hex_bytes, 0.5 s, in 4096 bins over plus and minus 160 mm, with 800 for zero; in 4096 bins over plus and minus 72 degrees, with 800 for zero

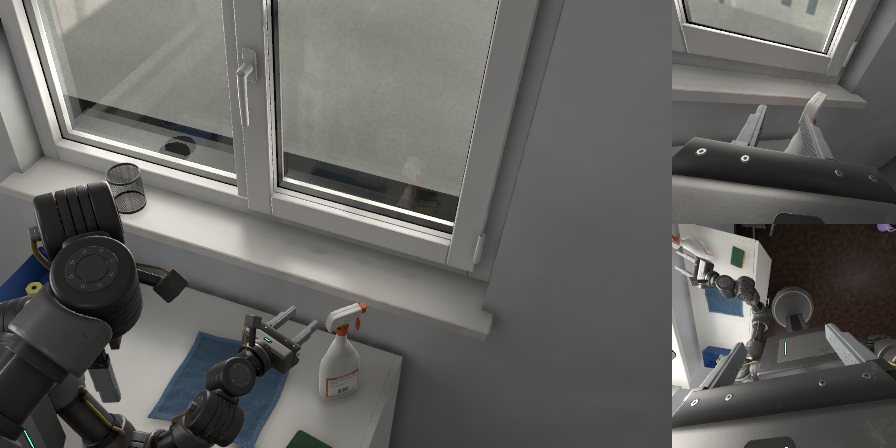R -239 688 505, 0 100 0, 7 0 -100, 110. L -36 1119 905, 60 13 79, 80 2 -61, 48. Camera 2242, 2 68 73, 100 -3 0

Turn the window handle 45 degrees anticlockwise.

800800800800800800000C4440389988A8C2801916
